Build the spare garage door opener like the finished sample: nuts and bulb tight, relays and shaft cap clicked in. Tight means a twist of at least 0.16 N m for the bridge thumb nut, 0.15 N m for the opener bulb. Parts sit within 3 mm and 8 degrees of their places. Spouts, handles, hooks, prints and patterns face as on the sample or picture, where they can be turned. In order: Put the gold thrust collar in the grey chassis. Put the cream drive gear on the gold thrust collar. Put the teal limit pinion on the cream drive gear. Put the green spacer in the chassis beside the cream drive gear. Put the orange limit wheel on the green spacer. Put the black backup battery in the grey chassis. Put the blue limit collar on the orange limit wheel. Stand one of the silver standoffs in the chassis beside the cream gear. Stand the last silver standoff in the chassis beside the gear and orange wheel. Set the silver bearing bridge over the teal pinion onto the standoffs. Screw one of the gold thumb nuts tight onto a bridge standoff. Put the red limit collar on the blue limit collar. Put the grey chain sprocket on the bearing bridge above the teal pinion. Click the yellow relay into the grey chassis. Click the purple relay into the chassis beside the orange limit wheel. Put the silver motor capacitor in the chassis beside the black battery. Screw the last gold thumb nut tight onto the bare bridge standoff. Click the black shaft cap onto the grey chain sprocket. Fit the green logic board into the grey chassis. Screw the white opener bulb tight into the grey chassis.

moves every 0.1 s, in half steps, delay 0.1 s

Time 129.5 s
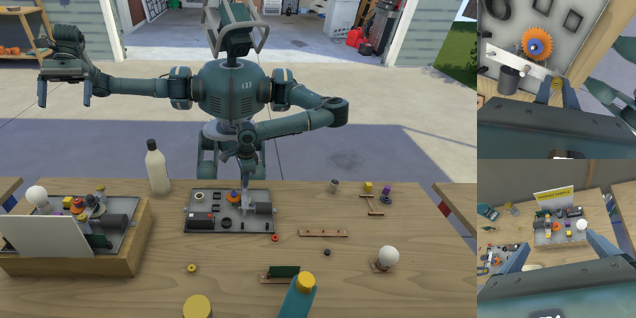C538 R376591420505568427400500493110e361611507 L508676429500600500483500599022e581606440

L501502498500538500500
L501502498500544500500
L501502498500570500500e500498500
L501502498500598500500
L501502498500610500500
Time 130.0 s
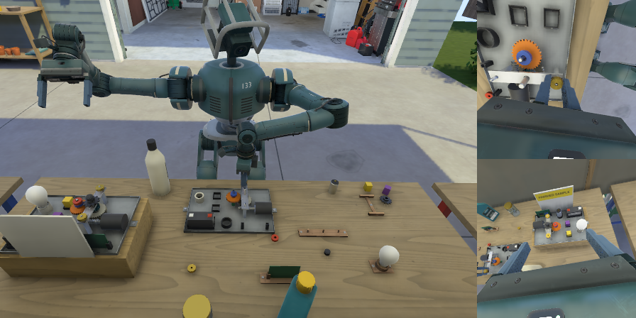C538 R376591420505568427400500493110e361611508 L508676429500600500527500596022e581607440

L501502498500614500500
L501502498500616500500
L501502498500614500500e500502500
L501502498500614500500
L501502498501614498500
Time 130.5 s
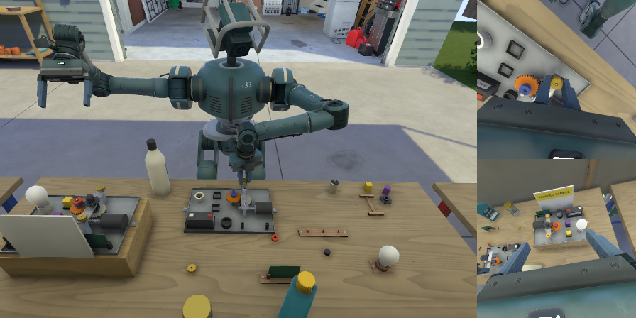C538 R376591420505568427400500493110e361611508 L508676429499600500596501528022e581608440

L501502498501614498500
L500502497500614500500e500500500
L500502497500616500500
L500502497498608499500
L501502498500580500500
